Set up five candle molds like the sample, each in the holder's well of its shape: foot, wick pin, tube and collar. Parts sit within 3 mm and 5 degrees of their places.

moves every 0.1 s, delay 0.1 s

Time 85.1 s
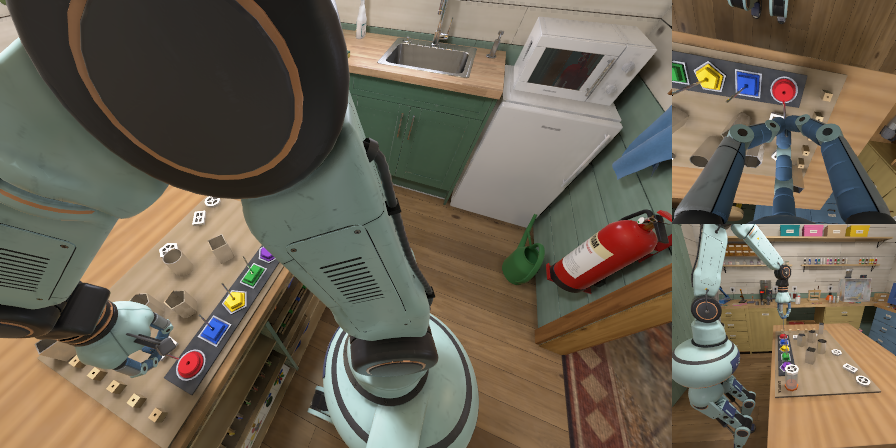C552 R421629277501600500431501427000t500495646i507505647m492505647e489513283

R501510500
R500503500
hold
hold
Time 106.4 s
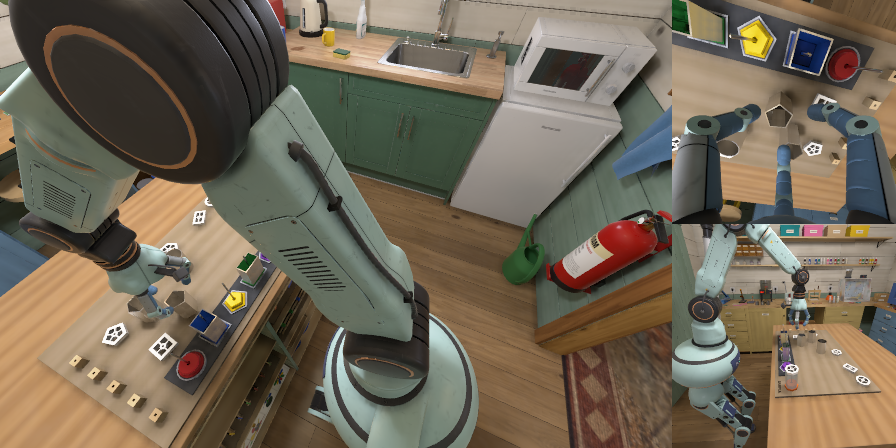C552 R409636308501600500433501426061t500462647i533519646m466519646e474521293

R495518503500504501500
R499510501
hold
hold
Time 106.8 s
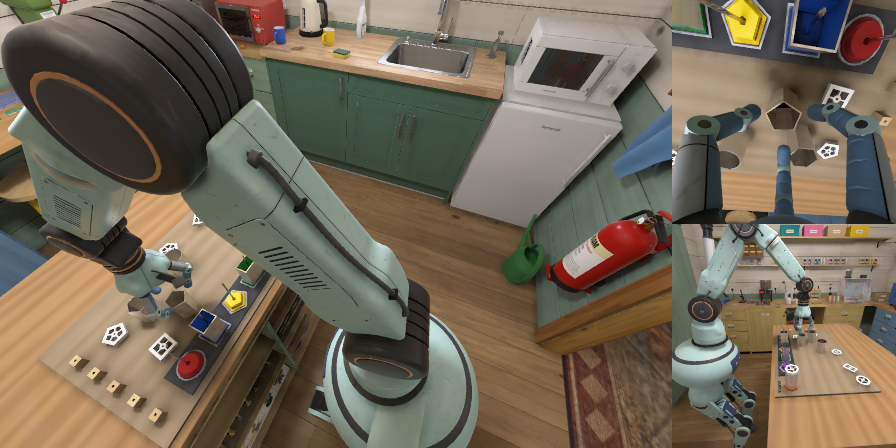C552 R407643310501600500428500430061t500462647i533519646m466519646e470523294

hold
R500510499t500505500i496498500m504498500
R500520500500499500500
R499519500t500505500m504498500
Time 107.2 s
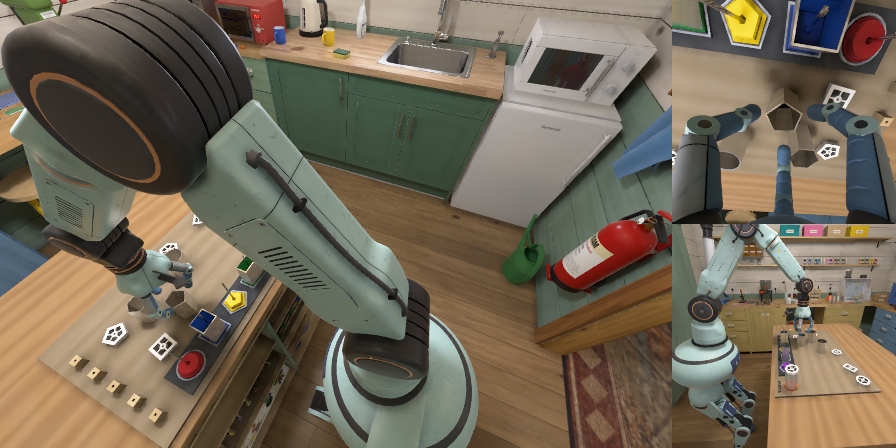C552 R407646309501600500428500430057t500464647i532518646m468518646e468525295

R500513500t500505500i497498500m504498500
R501507500t500505500i497498500m504498500
Rt500505500i497498501
R500500500t500505500i497498501m504498501
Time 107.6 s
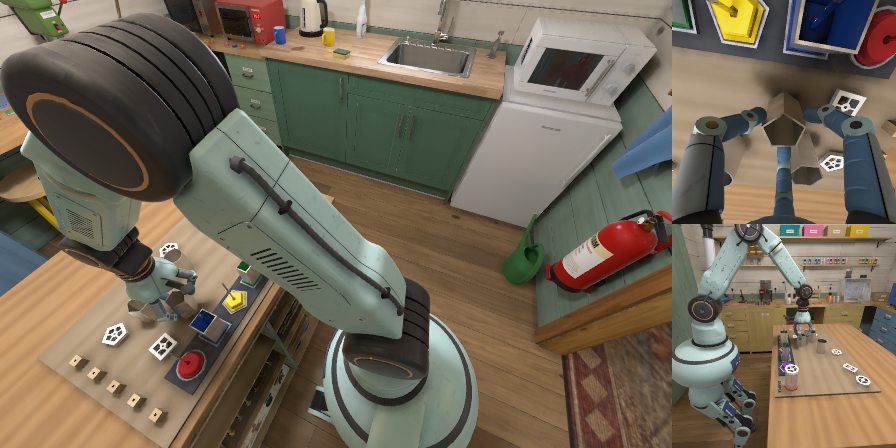C552 R407651309500600500429500430046t500470647i528516646m473516646e466526295

Rt500505500i496498500m504498500
Rt500501500i495497500m501499500
Rt500502499i498499499m502498499
Rt500505498i494497498m507496498
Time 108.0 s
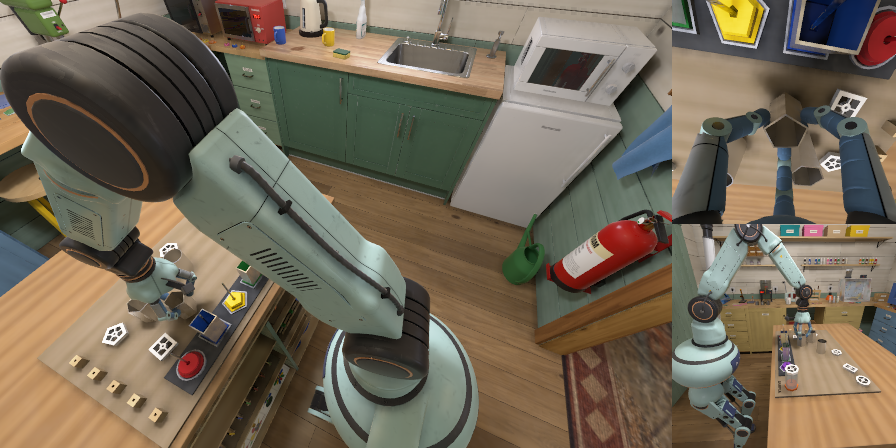C552 R407651309500600500429500430042t500473647i526515647m474516647e466526295

R500499500t500508497i492496496m510494496
R500492500i492496497
R501482500
R506469501500502500500i493496498
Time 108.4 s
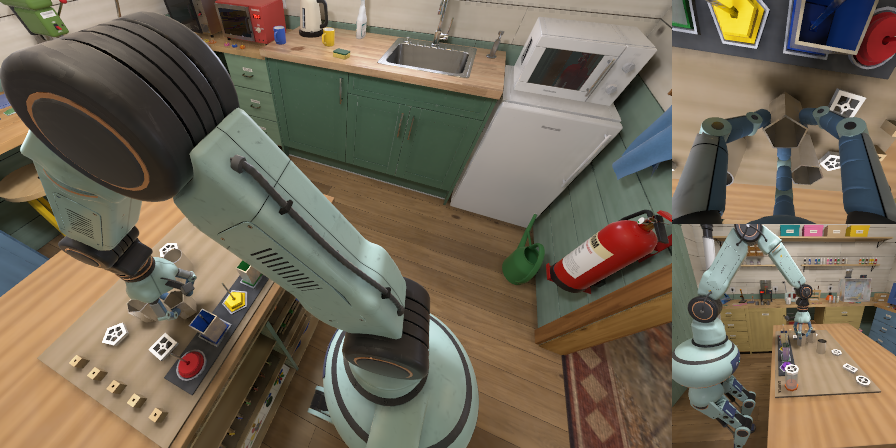C552 R407649309500600500429500430039t500474646i524514646m475515647e467525295

R511458501500503500500
R519452502500503500500
R525453503500504499500t500508498i491496497m510493497
R531455504500504499500t500509497i490495496m511493496
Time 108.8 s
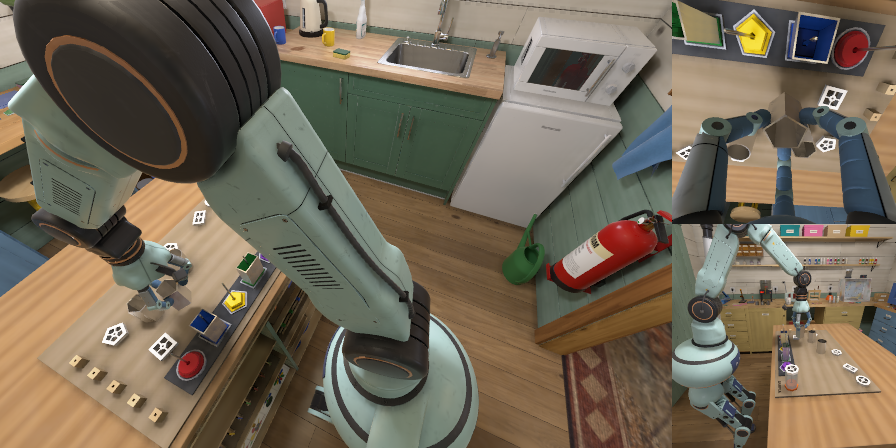C552 R413630310500600500426500433039t500474646i525514646m475515646e484515292

R535460505500504499500i489495496m512492496
R538467506500504500500m512492495
R540477506500503500500
R534493504500502499500
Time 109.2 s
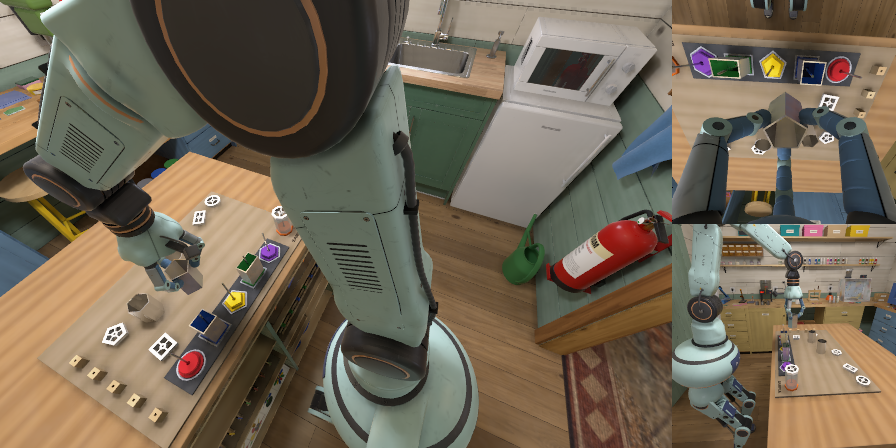C552 R429614312500600500422500437039t500475647i524514646m475515647e503509287

R523510503500502499500
R511529503
R504543501
R500549500
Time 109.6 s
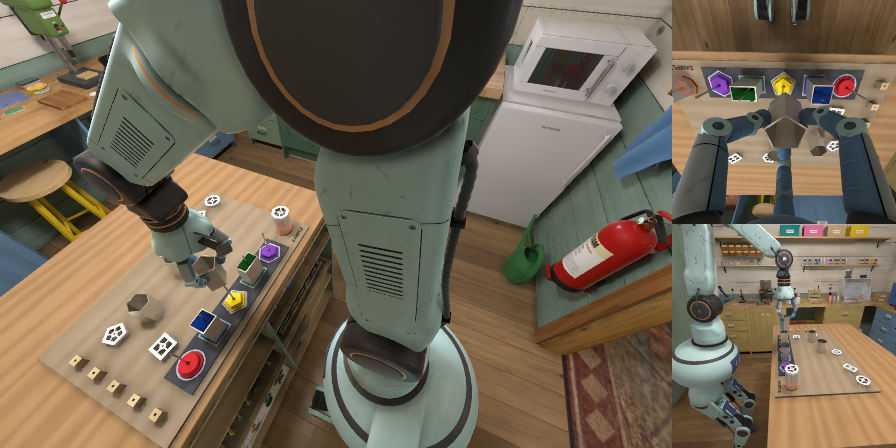C552 R437619313500600500421500439039t500475647i524514646m475515647e505509287

R500547500
R500535500
R500524500
R500511500
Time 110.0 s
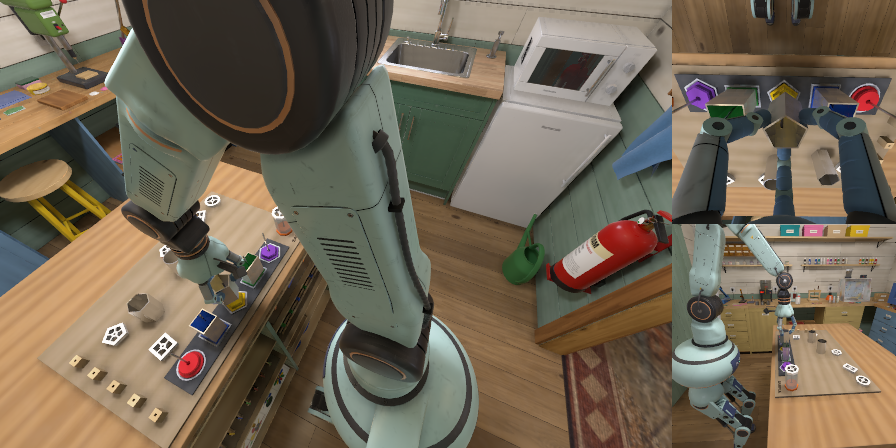C552 R438639313501600500421500439039t500475647i524514646m475515647e491513292

hold
hold
hold
R500500500
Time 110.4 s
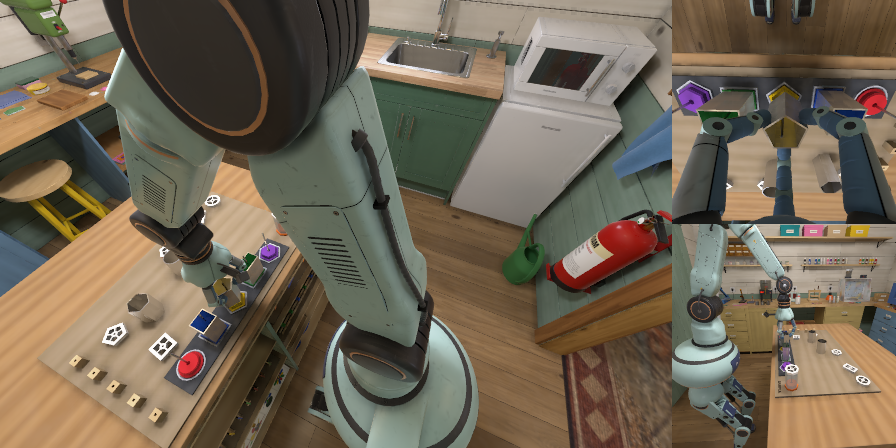C552 R438641313500600500421500439039t500475647i524514646m475515647e491513292

R500502500500501500500
R501504501
R501505501501501500500
R501506500
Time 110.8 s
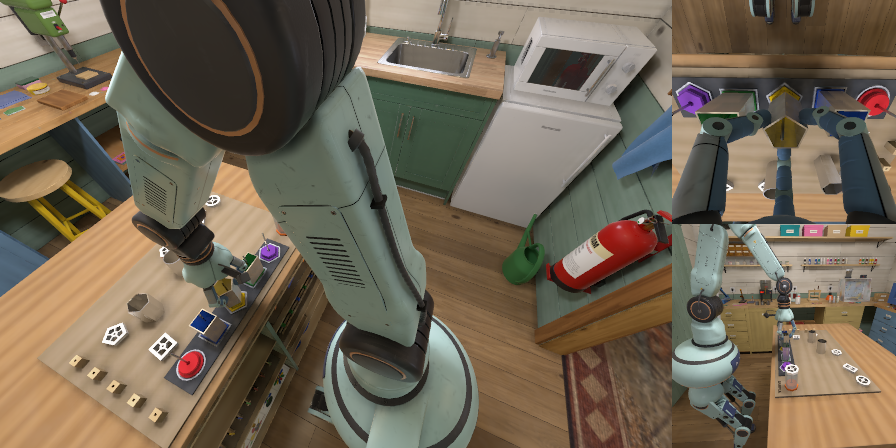C552 R438642314500600500420501440039t500475647i524514646m475515647e490513292

R501506500
R500506500
R500505500
R500505500
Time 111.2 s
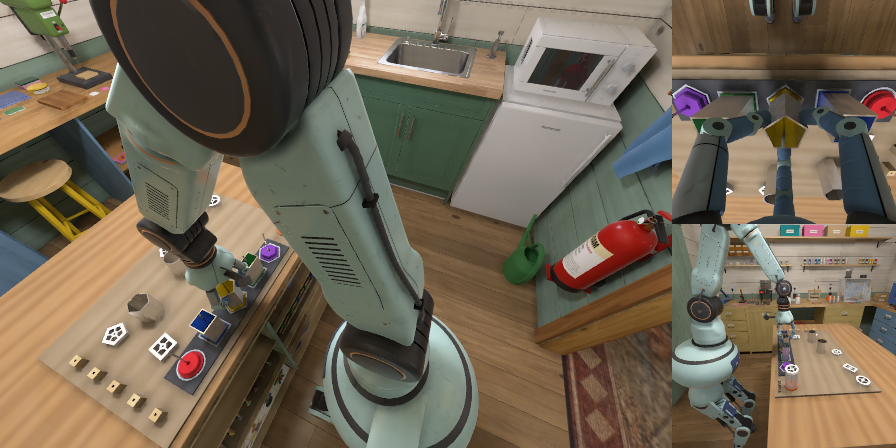C552 R438645314500600501420501440039t500475647i524514646m475515647e488514293

R500505501
R500505501
R500503500
hold
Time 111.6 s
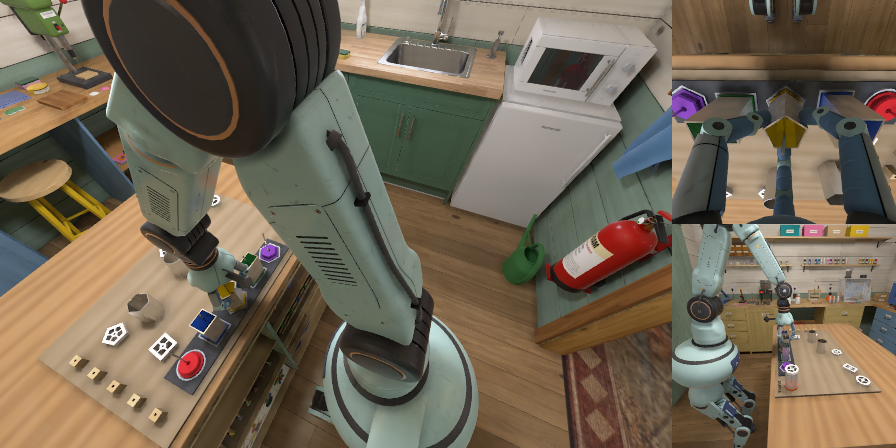C552 R438647314500600501420501440039t500475646i524514646m475515646e487515294

hold
Rt500507498i492497498m509494497
R500500500t500502499i497499499m503498499
R500499500t500499500i501500500m499501500
R500498500t500497500i503502500m497501500
R500492500t500495500i504502500m496502500
R499484500t500488500i509505500m492505500
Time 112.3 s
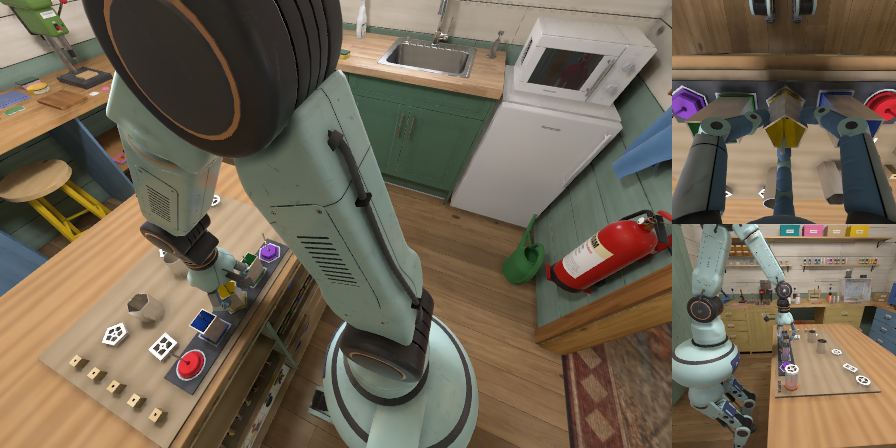C552 R438646314501600501420501440044t500472647i526515646m472516647e487514294

R496473502t500490500i506503500m495503500
R491466505t500494500
R480467512
R468472518
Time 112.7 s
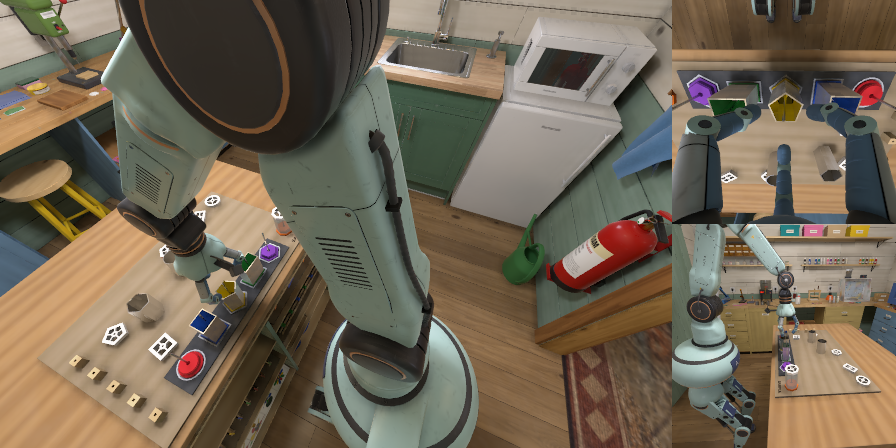C552 R433632316500600501420501440060t500462647i533518646m467519647e493512291

R459481523499501500500
R456489525
R455497525
R456503524
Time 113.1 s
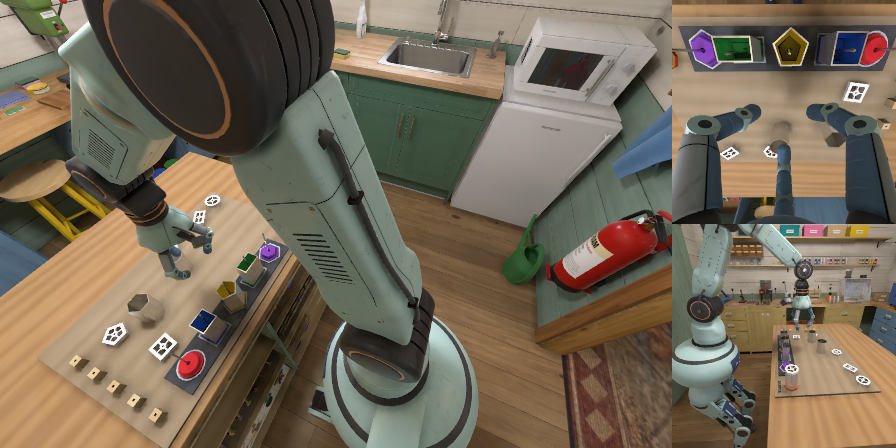C552 R418626325501600500420500441060t500462647i533518646m467519647e486515295

R455511525
R458518523
R465527519
R474531515
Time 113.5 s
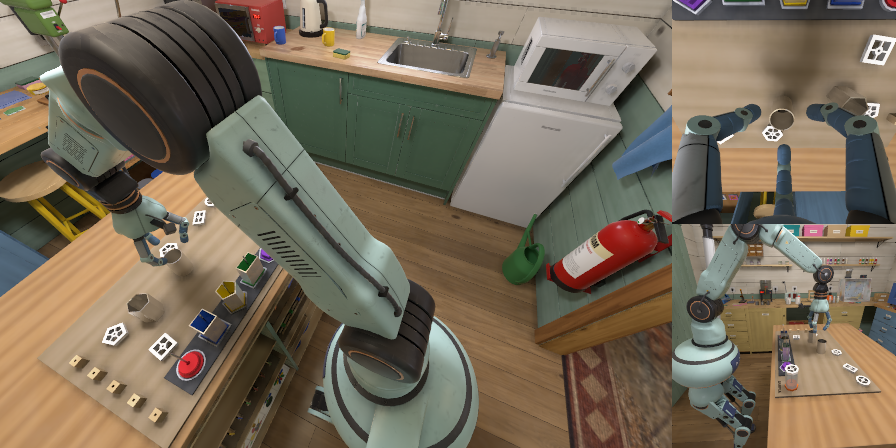C552 R399632335501600500419501441060t500462647i533518646m467519647e469526303

R485528509
R494520503
R499510500
hold
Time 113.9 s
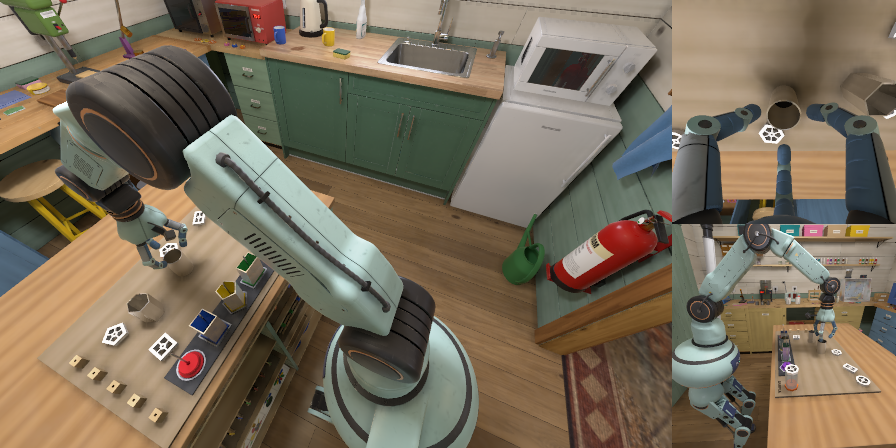C552 R393643339501600500419500441060t500462647i533518646m467519647e460535307

hold
hold
R500510500t500503499i497499499m504498499
R500519500t500507498i492496498m508495498
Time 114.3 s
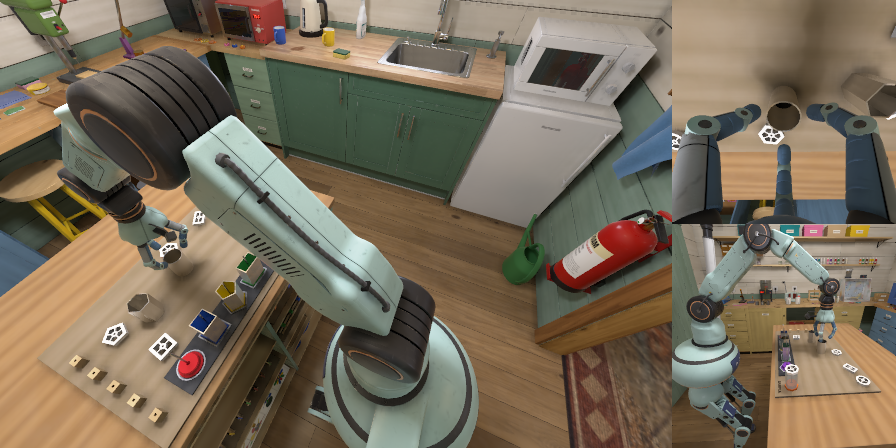C552 R393644339500600500419500441059t500462647i532518646m467519647e459535308

R500520500500500499500t500502500i498499500m503498500
R500514500t500499501i501501501m498501501
R500507500
hold
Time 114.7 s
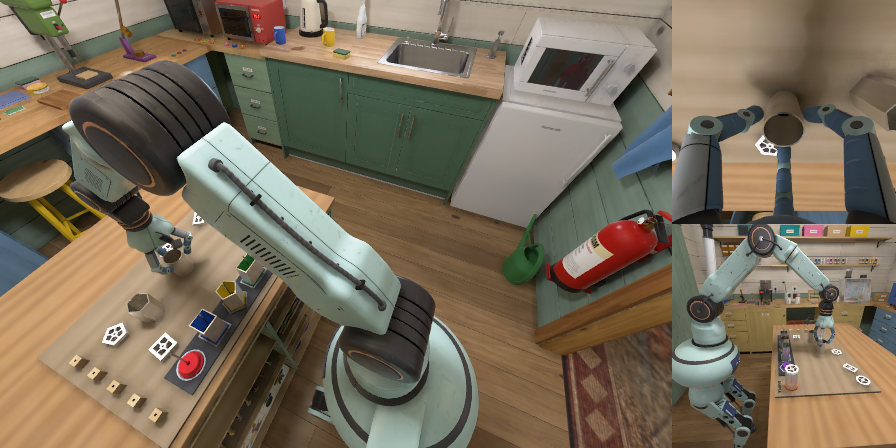C552 R393651339501600500420501441055t500464647i530518646m469518647e457538309

hold
Rt500505500i496498500m505497500
R500500501
Rt500506500i496497500
Rt500506500i496497500m505497500
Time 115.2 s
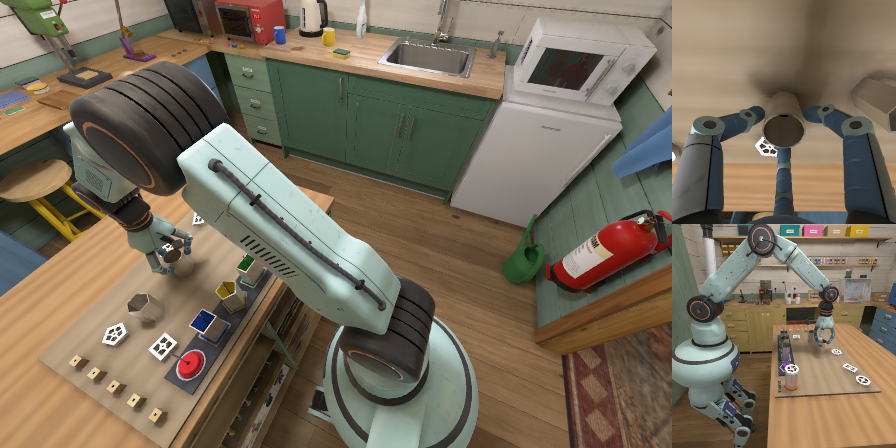C552 R393651339501600500420501441049t500468647i528517647m472516647e457538309

Rt500501500i500499500m505497500
R500499500t500502499i498499499m503498499
R500493499t500506498i493496498m507496497
R501484498t500510497i488494496m510494496
R504472493500501501500t500510497i488493496m511493496
